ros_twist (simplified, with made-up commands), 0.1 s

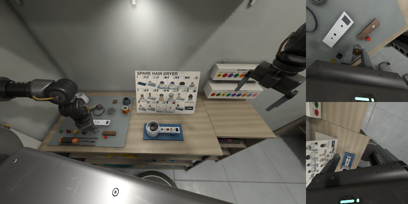R 484 -310 342, 0 0 -100, -73 -69 0, 110. L 316 403 85, 0 0 -100, -72 -69 0, 25. Base. Camera 125 17 641, 64 14 -76, 21 -98 0

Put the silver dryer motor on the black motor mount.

right_twist: {linear: {x: 0.000, y: 0.000, z: 0.000}, angular: {x: 0.00, y: 0.00, z: 0.00}}
right_gripper: {position: 0.110}
left_twist: {linear: {x: 0.069, y: -0.218, z: 0.060}, angular: {x: 0.00, y: 0.00, z: 0.00}}
left_gripper: {position: 0.021}
cmd_vel: {linear: {x: 0.000, y: 0.000}, angular: {z: 0.00}}
